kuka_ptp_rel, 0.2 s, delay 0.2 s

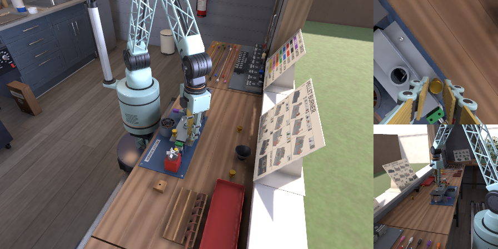R joints 132 26 110 0 44 -86, -429 -513 112, -1 0 -100, -71 -70 1, 30. Torso joints 22. Base. Camera -1151 -692 823, 72 21 -66, 30 -95 3

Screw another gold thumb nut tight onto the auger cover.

GRIP(0.5)
